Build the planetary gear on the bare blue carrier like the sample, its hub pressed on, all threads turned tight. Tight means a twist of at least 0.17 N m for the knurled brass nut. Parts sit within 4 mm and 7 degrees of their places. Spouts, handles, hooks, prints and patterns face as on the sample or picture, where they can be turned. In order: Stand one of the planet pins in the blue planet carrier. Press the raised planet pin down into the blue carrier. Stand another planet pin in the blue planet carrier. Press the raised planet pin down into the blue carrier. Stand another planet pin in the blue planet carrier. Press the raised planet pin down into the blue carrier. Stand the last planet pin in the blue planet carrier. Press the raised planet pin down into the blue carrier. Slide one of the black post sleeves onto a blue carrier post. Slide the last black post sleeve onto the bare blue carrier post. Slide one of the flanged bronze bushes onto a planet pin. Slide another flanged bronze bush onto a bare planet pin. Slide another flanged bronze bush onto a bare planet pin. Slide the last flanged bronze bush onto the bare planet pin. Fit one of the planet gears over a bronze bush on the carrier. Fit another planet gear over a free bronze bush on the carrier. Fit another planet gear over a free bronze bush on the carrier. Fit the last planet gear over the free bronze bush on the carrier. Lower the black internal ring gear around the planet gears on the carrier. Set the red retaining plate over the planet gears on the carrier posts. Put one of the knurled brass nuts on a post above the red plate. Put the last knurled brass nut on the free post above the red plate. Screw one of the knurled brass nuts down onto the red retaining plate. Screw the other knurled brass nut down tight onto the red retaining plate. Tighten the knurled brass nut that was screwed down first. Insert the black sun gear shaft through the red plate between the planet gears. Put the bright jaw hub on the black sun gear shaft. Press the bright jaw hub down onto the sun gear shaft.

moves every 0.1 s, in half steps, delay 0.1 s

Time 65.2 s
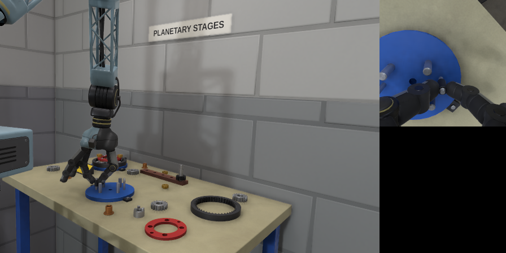C507 R425577481492600501400492502007t500484675i530596676m500513678r470595676e436402433

R499510501
R499510501
R500510500
R500508500
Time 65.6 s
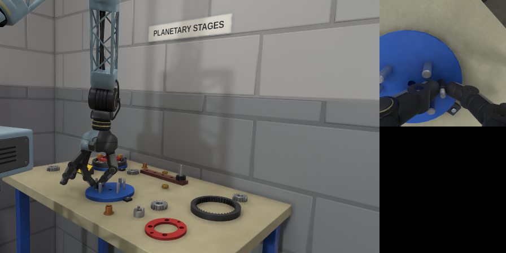C507 R425579481492600501400492502007t500483675i530596676m500513678r470595676e436404435

R500506500
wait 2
Rt500510496i500499500m500485494
R500502500t500503499m500495498
Rt500499500i500501500m500501500
Ri500501500
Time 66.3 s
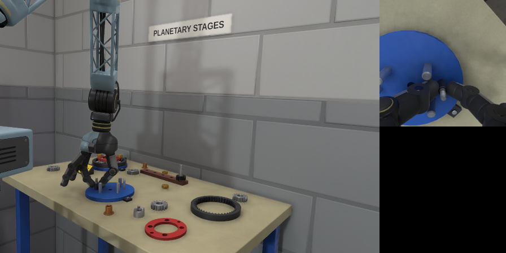C507 R425580481492600501400492502009t500483675i530596676m500515678r470595676e436404435

Rt500499500
Rt500499500m500500499
Rt500497500m500502500
R500498500t500495500i500509495m500506500r500510495
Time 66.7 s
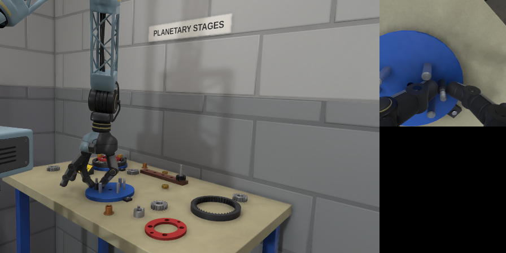C507 R425580481492600501400492502012t500481676i530596676m500516678r470595676e436404435

R500488500t500495500i500516490r500519489
R500472503t500498500i500517490m500502500r500520488
R501448513500502500500t500497500i500516489m500503500r500518488
R500430530500506500500t500498500i500513490r500513491
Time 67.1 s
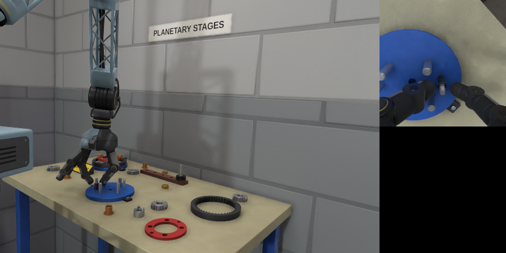C507 R425575482492600501400492502021t500477676i530614665m500521678r470616664e435401431

R500430559501510499500i500510492r500508494
R501444586503514500500r500504497
R498460605503516500500
R500470609503516500500r500501499
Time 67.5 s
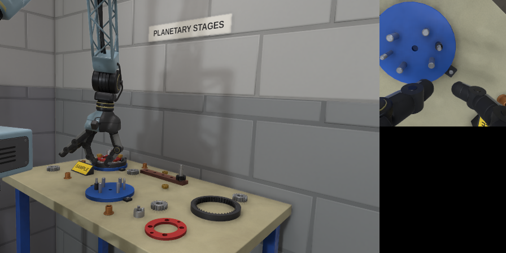C507 R425562498493600503401492512024t500475676i530625657m500523678r470624658e432398429

R498478610504516499500
R500484612504516499500
R498490613504518499500
R498494613506518497500
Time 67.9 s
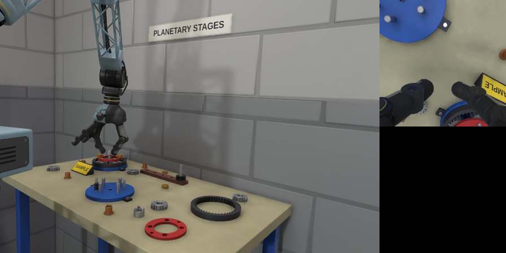C507 R425558522494600506403492524024t500475676i530625657m500523678r470623658e430404439

R498498613506518497500
R498502613506516497500
R501506613506516497500
R499508612506518497500
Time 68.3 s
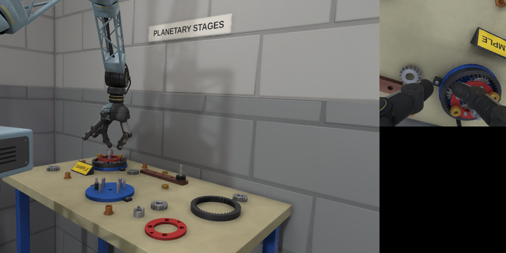C507 R424559546496600509407493535024t500475676i530624657m500523678r470623658e427414452

R500512612506518497500
R499516612506516497500
R500522612506516497500
R500528609506516497500
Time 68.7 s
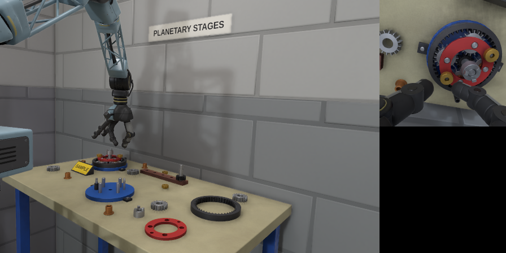C507 R424561567498599512411493545024t500475676i530624657m500523678r470623658e423424462

R499538602506516497500
R500546592506514497500
R500550571506510497500
R501550548504508499500
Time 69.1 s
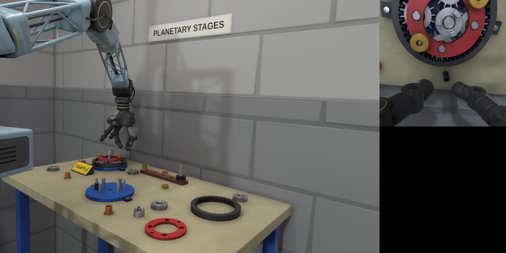C507 R424571589501599514417493555024t500475676i530624657m500523678r470623658e418447477

R502538523503504497500
R502526509
R501512501
hold
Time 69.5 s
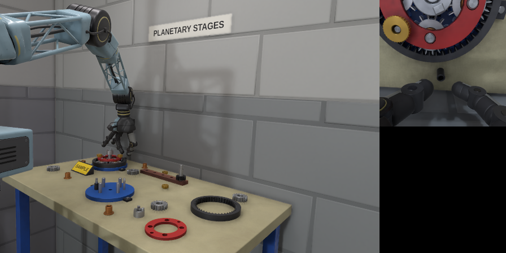C507 R424576592502599515418494557024t500475676i530624657m500523678r470623658e416452480

R500500500
hold
hold
hold
R501514499
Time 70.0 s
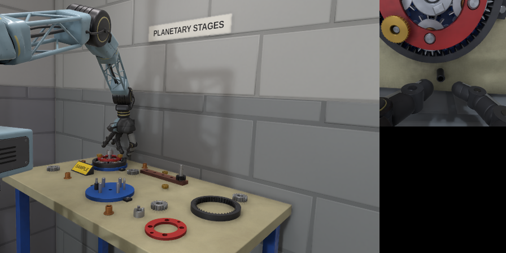C507 R424577592503599515418494557024t500475676i530624657m500523678r470623658e416453480

R500528497
R500534497
R500526497t500501500m500499500
R501516499t500505500m500496500
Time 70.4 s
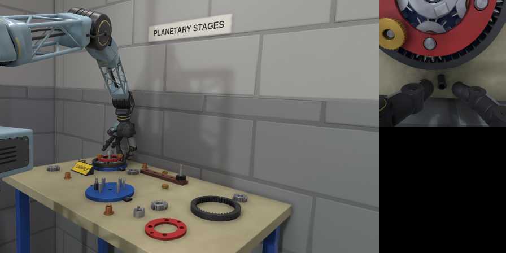C507 R424583592503599515418494557024t500475676i530624657m500523678r470623658e417456481

R500508500
R500504500t500505500m500496500
Rt500505500m500496500
Rt500505500m500496500
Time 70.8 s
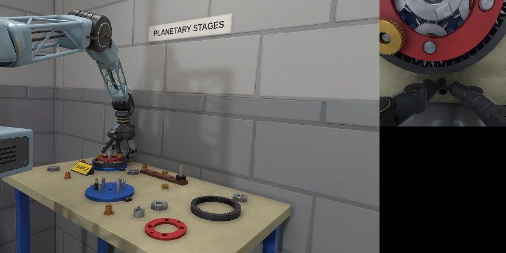C507 R424584592503599515418494557014t500481676i530624657m500518678r470623658e417456481

Rt500505500m500496500
R500498500t500502500m500499500
Rt500504498i500499501m500493497r500500499
Rt500508496i500495504m500485493r500496503
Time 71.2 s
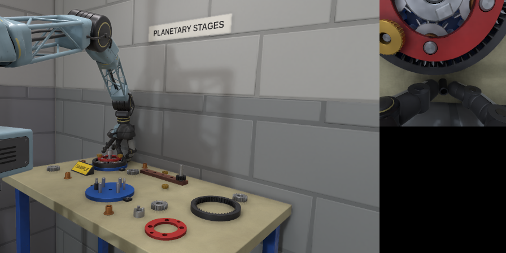C507 R424584592503599515418493557010t500484676i530624657m500516678r470623659e417456481

Rt500512495i500492507m500479491r500493506
R500496500i500493506m500481492r500493505
R500482500t500512495i500492506r500494504
R502464496500502500500i500491506r500495504
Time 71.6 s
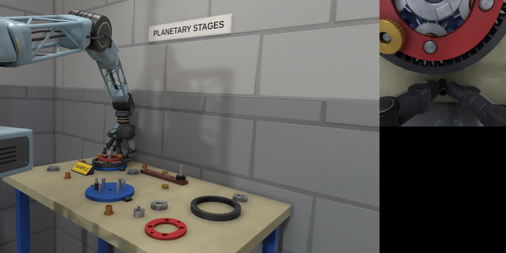C507 R424583592503599515418494557007t500484675i530616665m500514677r470612667e417456481

R505444476500514500500i500493505r500492505
R508434455499526501500i500492505
R511438441500534500500i500492505
R514454435500536500500r500495502
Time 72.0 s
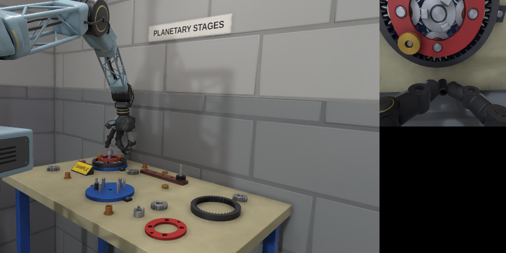C507 R426570584505599515428493569007t500484675i530606671m500514677r470605672e415441475

R514468435499538501500i500495503r500495502
R514474435499540501500r500495503
R516480434497540500500r500494503
R513482434497538500500
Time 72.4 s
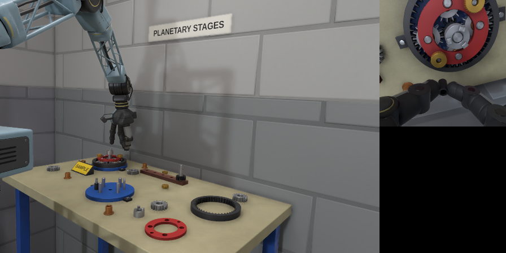C507 R429564570508599513451493587007t500484675i530601674m500514677r470599675e411427468

R511486435497538500500r500498501
R514488435499538501500r500498500
R516490434499538501500
R514490435499538501500
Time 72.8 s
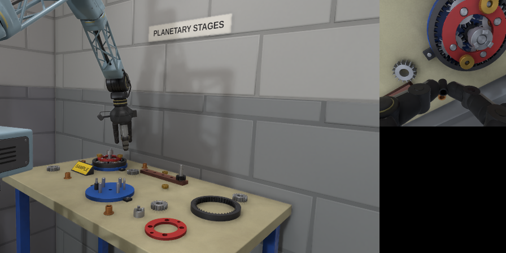C507 R432562556511599510477493597007t500484675i530601674m500514677r470594676e407418462

R513492434497538500500
R514494435497538500500
R514494435497538500500
R514496435500540500500
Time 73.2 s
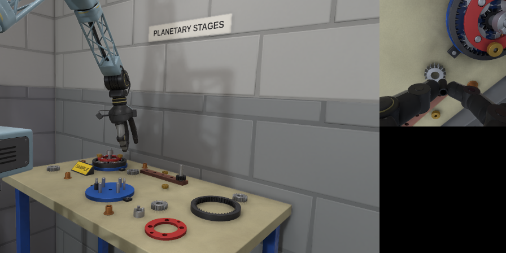C507 R435560543513599506505493600007t500484675i530601674m500514677r470594676e402412457

R513498434500540500500
R513498434497538500500
R515498437497538500500e478484485
R515500437499538501500e478484485
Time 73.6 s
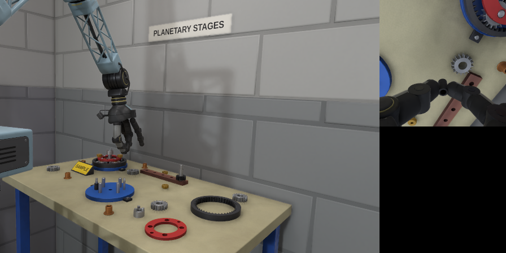C507 R437560530514599502530493595007t500484675i530601674m500514677r470594676e399408454

R514502435499538501500e484484485
R513502434499538501500e488484484
R514504435499538499500e489486485
R514504435499538499500e491488487
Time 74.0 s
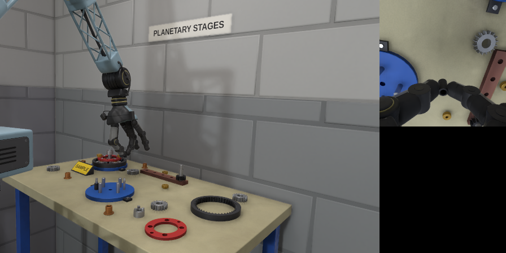C507 R441560515514599498558493581007t500484675i530601674m500514677r470594676e395404449

R514506435500538500500
R514508435499540501500
R516508434499540501500
R514510435499538501500
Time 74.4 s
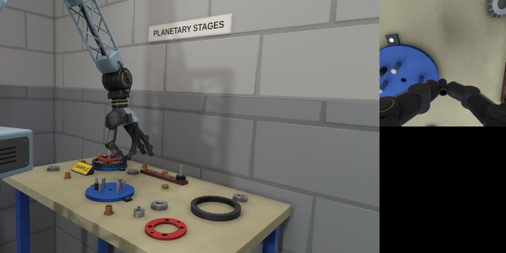C507 R444562501512599494579494561007t500484675i530601674m500514677r470594676e395401447

R514514435500538500500
R515518437500538500500
R514522441497534500500
R512524451497528500500
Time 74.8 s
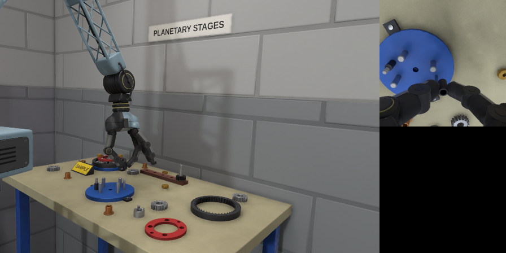C507 R447565488510599491593494537007t500484675i530601674m500514677r470594676e396401446

R507526469500518500500
R502522482500510500500
R502512493500504500500
hold
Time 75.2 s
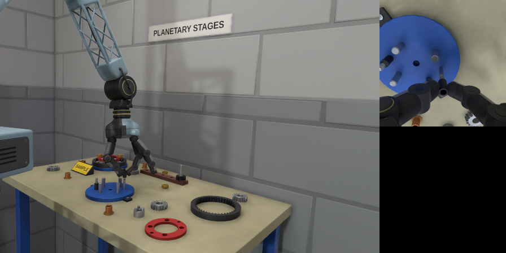C507 R448570483509599490596494528007t500484675i530601674m500514677r470594676e397402448

hold
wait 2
R499502501497500500500
R497504503
R497508503
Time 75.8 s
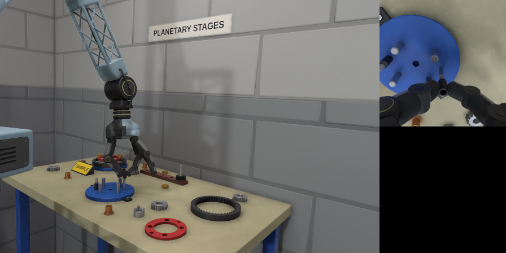C507 R447570483509599489596494528007t500484675i530601674m500514677r470594676e396403449

R500510500
R501510499
R501510501
R500510500
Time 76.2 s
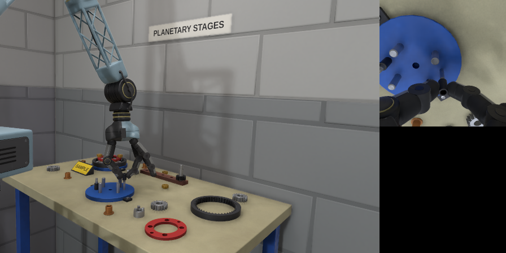C507 R447572484509599489596494528007t500484675i530601674m500514677r470594676e397405450

R500510500
R500510500
R500510500
R500512500
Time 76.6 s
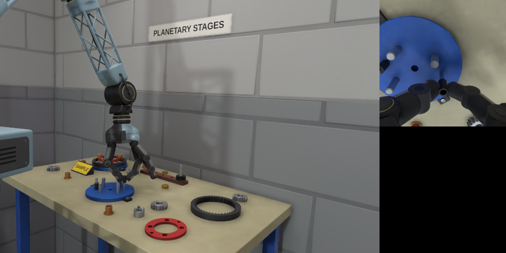C507 R447574484509599489596494528007t500484675i530601674m500514677r470594676e398406452

R500512500
R500510500
R500508500
R500510500
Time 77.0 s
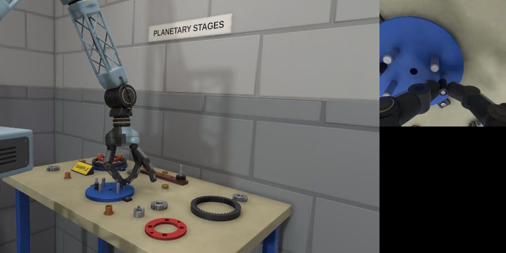C507 R447577484509599489596494528007t500484675i530601674m500514677r470594676e398407453

R500510500
R500510500
R499510499
R499512499
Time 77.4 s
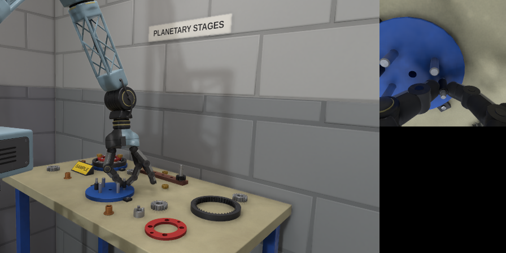C507 R447579484509599489596494528007t500484675i530601674m500514677r470594676e399409454

R500510500
R500506500
R500504500
hold
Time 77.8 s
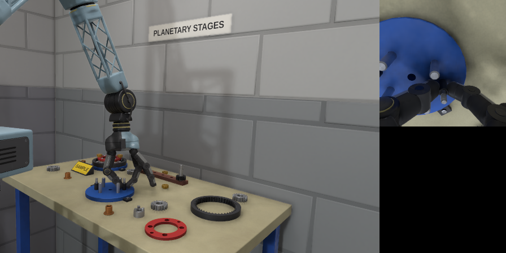C507 R447581484509599489596494528007t500485675i530601674m500514677r470594676e399410456

hold
R500502500t500509496m500487495
R500500500t500503499m500495499
Rt500499500m500501500
hold
Rt500499500
Rt500499500m500500499
